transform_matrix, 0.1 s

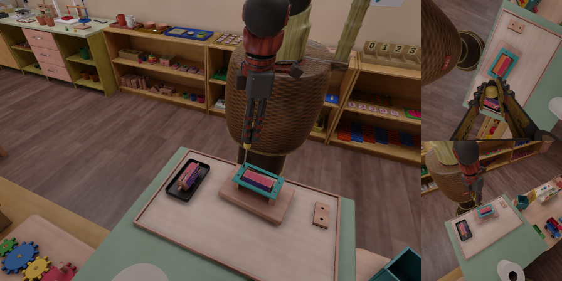R 381 34 934, -2 -1 -100, 87 49 -2, 24. Camera 853 170 1312, -67 -36 -65, -47 88 0
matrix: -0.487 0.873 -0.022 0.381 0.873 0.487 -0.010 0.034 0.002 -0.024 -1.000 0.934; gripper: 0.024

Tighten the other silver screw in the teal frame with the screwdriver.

matrix: 0.015 1.000 -0.006 0.381 1.000 -0.015 -0.003 0.034 -0.003 -0.006 -1.000 0.931; gripper: 0.015
